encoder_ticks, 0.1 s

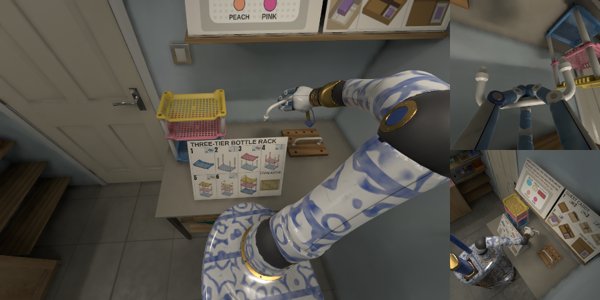R joints 82 17 48 109 49 44 -150, 540 -178 355, 70 33 -63, -2 89 45, 0, tips 0 -6 147, 7 4 147, -5 4 148. Torso joints 572. Base. Camera 13 140 788, 59 -9 -80, -15 -99 0
2977,2243,2595,3293,2605,2546,342,0,0,-6,147,7,4,147,-5,4,148,572,0,0,2048

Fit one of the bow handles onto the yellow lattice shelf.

2973,2234,2633,3290,2639,2591,315,0,0,5,141,-5,-3,140,8,-5,139,572,0,0,2048
